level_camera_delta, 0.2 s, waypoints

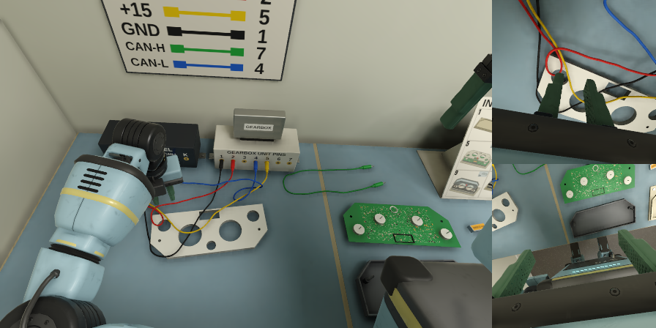R 345 224 259, 0 100 0, 100 0 -2, 110. L -174 568 327, 0 100 1, 95 -1 33, 28. Base. Camera 662, 4 79 61, 100 -5 0

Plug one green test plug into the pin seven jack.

R501500501 L500500501500500500500
